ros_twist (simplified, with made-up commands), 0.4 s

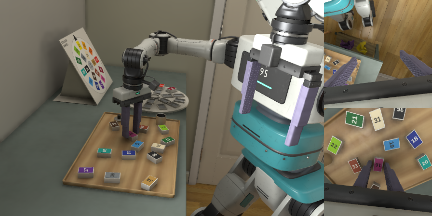R 445 -238 32, 0 0 -100, 92 39 0, 37. L 320 222 285, 0 0 -100, 0 100 0, 128. Base. Camera 760 633 551, -40 -82 -41, -91 40 8

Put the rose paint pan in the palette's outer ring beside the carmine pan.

right_twist: {linear: {x: 0.001, y: 0.001, z: -0.012}, angular: {x: 0.00, y: 0.00, z: 0.00}}
right_gripper: {position: 0.022}
left_twist: {linear: {x: 0.000, y: 0.000, z: 0.000}, angular: {x: 0.00, y: 0.00, z: 0.00}}
left_gripper: {position: 0.128}
cmd_vel: {linear: {x: 0.000, y: 0.000}, angular: {z: 0.000}}
